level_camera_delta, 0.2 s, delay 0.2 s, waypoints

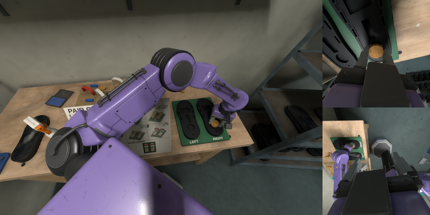R 422 200 89, 0 100 0, 30 0 -95, 94. L 298 587 307, 0 100 0, 92 0 -38, 43. Base. Head 34 55. Camera 649, 0 82 57, 100 0 0

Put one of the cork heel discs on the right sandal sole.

R500500500 L500506502500500500494 B500500499 E500500
